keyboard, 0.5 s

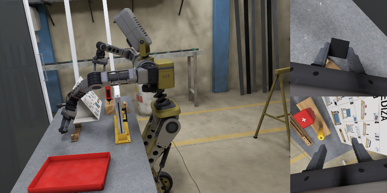R -394 372 1884, -23 97 10, -97 -23 2, 59. L -556 606 1368, -39 87 -32, -64 0 77, 40. Base. Camera 1436, -2 31 95, 100 8 0

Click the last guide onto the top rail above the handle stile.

L> d27 r22 s7 q21 x10
